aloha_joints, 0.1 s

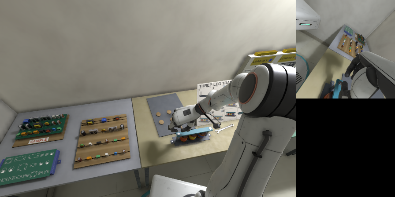R joints 6 24 119 23 71 -159, 463 82 128, -1 3 -100, -24 97 3, 5, tips 24 47 155, 26 86 156, 9 62 105, -14 57 94, -30 56 84. Torso joints 593. Base. Camera 19 174 859, 67 15 -73, 22 -98 0
[0.110, 0.426, 2.070, 0.395, 1.242, -2.777, 0.04, 0.024, 0.047, 0.155, 0.026, 0.086, 0.156, 0.009, 0.062, 0.105, -0.014, 0.057, 0.094, -0.030, 0.056, 0.084, 0.593, 0.000, 0.000, 0.000]

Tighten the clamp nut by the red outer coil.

[0.104, 0.465, 2.068, 0.414, 1.202, -2.789, 0.04, 0.024, 0.047, 0.155, 0.025, 0.085, 0.156, 0.009, 0.062, 0.105, -0.014, 0.057, 0.094, -0.030, 0.056, 0.084, 0.593, 0.000, 0.000, 0.000]
